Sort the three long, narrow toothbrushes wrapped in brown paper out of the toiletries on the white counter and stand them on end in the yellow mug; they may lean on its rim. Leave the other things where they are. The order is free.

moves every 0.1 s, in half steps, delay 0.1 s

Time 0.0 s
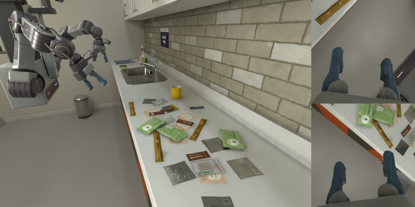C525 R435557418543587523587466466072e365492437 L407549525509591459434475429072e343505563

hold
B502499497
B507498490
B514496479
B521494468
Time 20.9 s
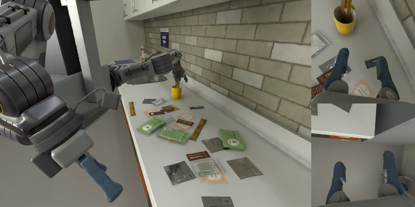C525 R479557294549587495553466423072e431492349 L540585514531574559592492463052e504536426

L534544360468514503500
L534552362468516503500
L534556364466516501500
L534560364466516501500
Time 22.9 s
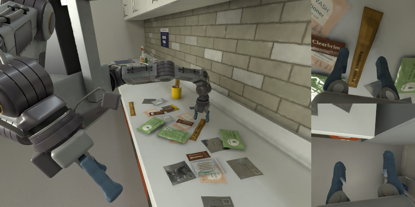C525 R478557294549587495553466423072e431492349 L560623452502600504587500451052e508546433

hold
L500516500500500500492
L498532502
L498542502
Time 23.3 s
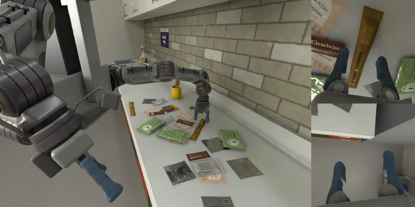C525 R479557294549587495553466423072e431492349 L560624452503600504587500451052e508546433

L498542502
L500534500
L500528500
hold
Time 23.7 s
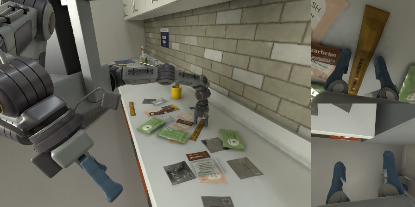C525 R479557294549587495553466423072e431492349 L560631452502600504587500451044e509550434

L500510500
hold
L500506500500500500490
L500506500500500500490
L500506500500500500490
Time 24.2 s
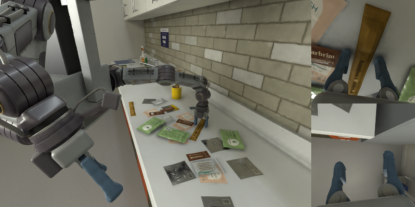C525 R479557294549587495553466423072e431492349 L560632452502600504587500451044e509551434

hold
L498506500500500500490
L496506501500500500492
hold
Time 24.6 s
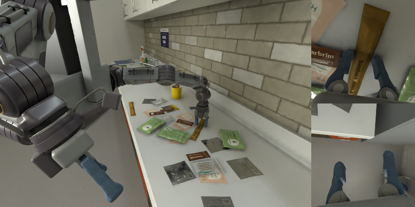C525 R479557294549587495553466423072e431492349 L560632452502600504587500451032e509551434

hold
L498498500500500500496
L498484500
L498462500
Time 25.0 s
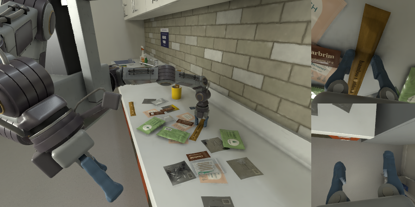C525 R479557294549587495553466423072e431492349 L560632452502600504587500451031e509551434

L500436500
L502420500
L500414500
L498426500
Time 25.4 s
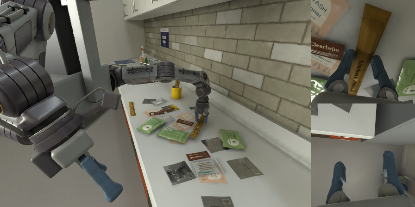C525 R479557294549587495553466423072e431492349 L560624452503600504587500451031e508546433

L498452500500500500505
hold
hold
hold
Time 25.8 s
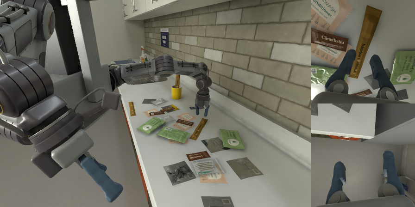C525 R479557294549587495553466423072e431492349 L559614452503600504587500451027e507540432

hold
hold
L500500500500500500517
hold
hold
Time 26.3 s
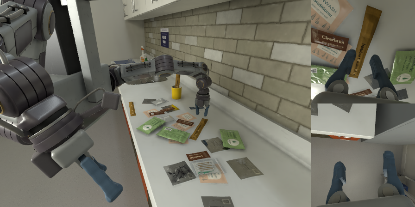C525 R479557294549587495553466423072e431492349 L559614452503600504587500451029e507540432

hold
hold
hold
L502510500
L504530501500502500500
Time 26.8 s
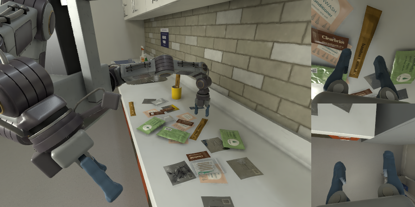C525 R479557294549587495553466423072e431492349 L559614452503600504587500451044e507540432

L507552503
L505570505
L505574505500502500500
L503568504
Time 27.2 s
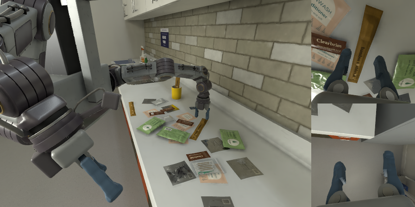C525 R479557294549587495553466423072e431492349 L560621453502600504587500450044e508544434

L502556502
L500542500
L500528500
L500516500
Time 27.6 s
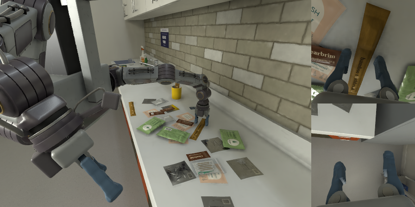C525 R478557294549587495553466423072e431492349 L561631453502600504586500450044e509552436

hold
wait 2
L500506500500500500490
L500506500500500500490
L500506500500500500490
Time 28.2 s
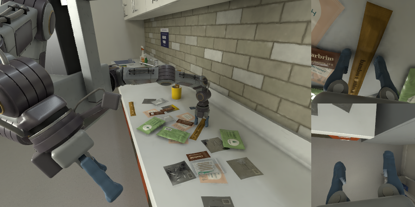C525 R479557294549587495553466423072e431492349 L561632453502600504586500450044e509552436

hold
L500506500500500500490
L502506498500500500490
L500506498500500500490
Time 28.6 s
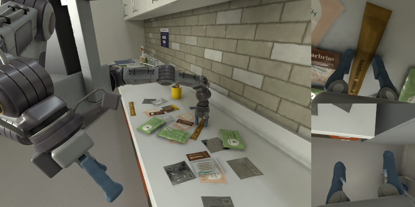C525 R479557294549587495553466423072e431492349 L561632453502600504586500450035e509552436

L500506500500500500495
hold
hold
L498500500500500500496
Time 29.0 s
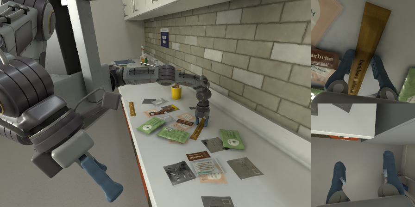C525 R479557294549587495553466423072e431492349 L561632453502600504586500449031e509552436

L498486500
L498464500
L500438500
L500420500
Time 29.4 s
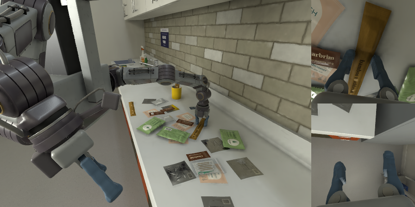C525 R478557294549587495553466423072e431492349 L560629453502600504586500450030e509549435

L500414500
L500424500
L500450500
hold
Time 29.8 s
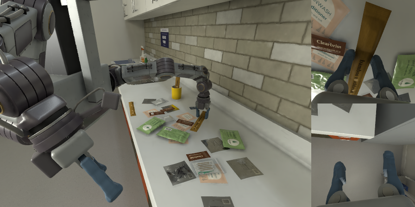C525 R479557294549587495553466423072e431492349 L561617453503600504586500449030e508542435

hold
hold
hold
L497478519508498497500
L493454537515496494500
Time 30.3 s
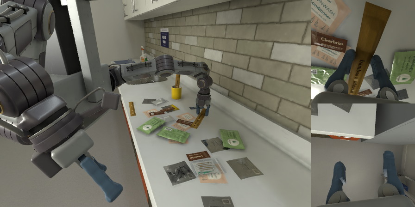C525 R479557294549587495553466423072e431492349 L561614453502600504586500449030e508541435

L487428563525494490500
L484414583531494489500
L478408600534494487500
L476408611534492487500
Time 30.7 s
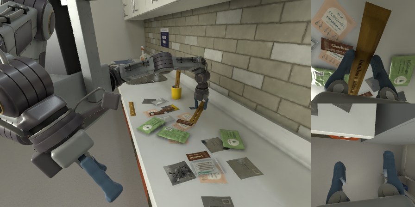C525 R479557294549587495553466423072e431492349 L559605461507599514588501452030e506536430

L473412617536492487500
L471418621536492487500
L470424626536492487500
L469428630534492487500
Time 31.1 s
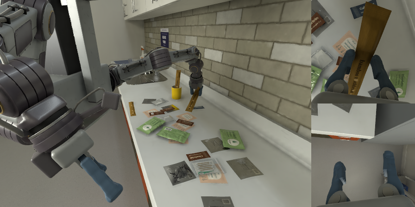C525 R479557294549587495553466423072e431492349 L555591479513594533590503456030e503532426

L469434634535492489500
L469440636535492489500
L470444638535492489500
L468448638534492487500
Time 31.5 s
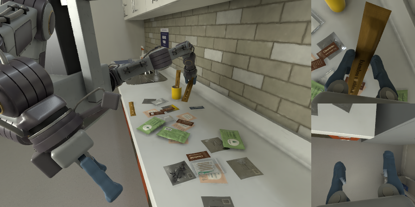C525 R478557294549587495553466423072e431492349 L550581500517585550592504460030e504531428

L468452640536492487500e518526542
L468456642536492487500
L469462644538492486500
L471466646538492484500
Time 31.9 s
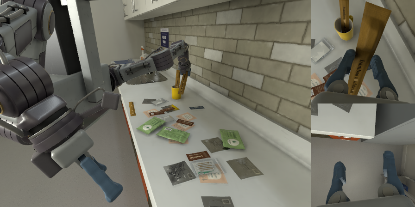C525 R478557294549587495553466423072e431492349 L546573521520573565594505465030e506534435

L473470646540492484500
L475474645542492484500
L478480641542492484500
L481488632542492484500
